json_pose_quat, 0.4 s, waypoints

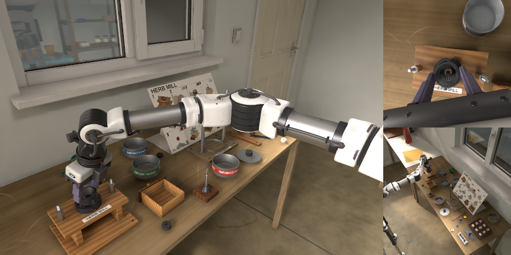R 885 333 124, 29 11 -95, 32 -95 -1, 51. Base. Camera 319 528 590, 61 -66 -45, -73 -69 2
{"arm": {"position": [0.885, 0.333, 0.124], "rotation": [0.030, -0.974, -0.161, -0.155], "gripper": 0.051}, "base": [0.000, 0.000, 0.000]}

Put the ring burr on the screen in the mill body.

{"arm": {"position": [0.886, 0.332, 0.111], "gripper": 0.042}}
